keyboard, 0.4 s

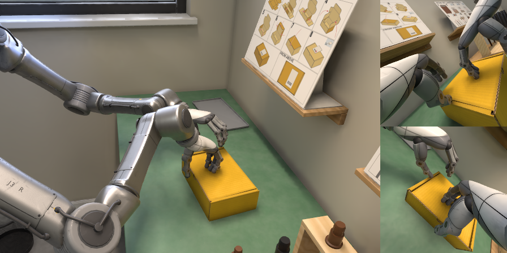R 44 605 767, -5 100 -2, 84 5 55, 64, tips 12 11 134, 25 91 136, 7 92 135, -11 92 132. L 96 587 879, 48 80 -35, -73 59 34, 45, tips 13 -19 134, 25 -81 136, 6 -81 135, -11 -82 131. Base. Camera 1495, 2 51 86, 100 -3 0

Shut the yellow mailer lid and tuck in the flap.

R> a2 f1 j1 index 0 -1 0 middle 0 1 1 L> f1 s1 z13 thumb 0 -6 1
